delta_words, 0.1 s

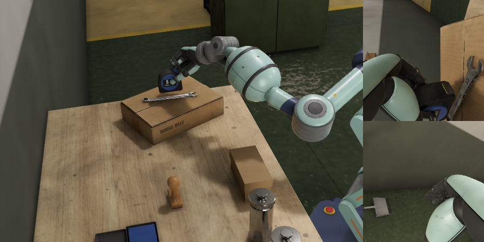R 272 472 1568, 0 100 0, -82 0 57, 96, tips 15 -12 123, 21 106 124, 4 106 125, -13 107 122. L -73 684 1288, -77 62 -11, 15 0 -99, 27, tips 16 -25 124, 24 -66 125, 7 -67 125, -10 -42 56. Camera 1726, -3 55 84, 100 6 0

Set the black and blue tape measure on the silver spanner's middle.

R right 0 tipaway 0 L right 2 down 10 away 3 tipaway 0 close 15t501481495i498510497m499509496r500500500
